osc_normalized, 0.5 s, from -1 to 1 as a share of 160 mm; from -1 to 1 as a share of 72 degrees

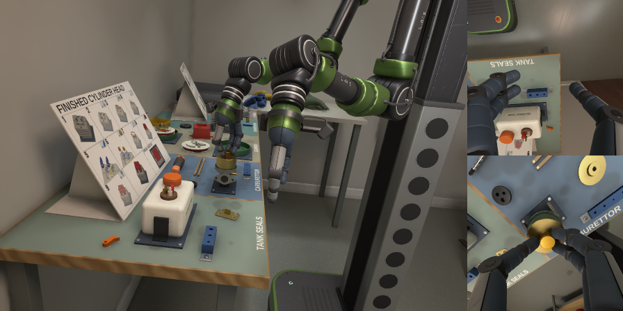R 482 174 120, -4 -5 -100, -55 -83 7, 16, tips 0 -17 144, 12 17 146, -12 16 146. L 371 502 176, 0 0 -100, 17 99 0, 68, tips 0 43 145, 12 -42 147, -12 -42 147. Base. Camera 443 1057 426, 2 -94 -34, -99 -5 9

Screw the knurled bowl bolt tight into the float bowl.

[-0.012, 0.000, -0.005, -0.003, 0.001, 0.485, 0.75, 0.000, 0.000, 0.000, 0.000, 0.000, 0.000, 0.000, 0.000, 0.000, 0.000, 0.000, 0.000, 0.000, 0.000, 0.000, -0.09, 0.000, 0.000, 0.000, 0.000, 0.000, 0.000, 0.000, 0.000, 0.000, 0.000, 0.000, 0.000]
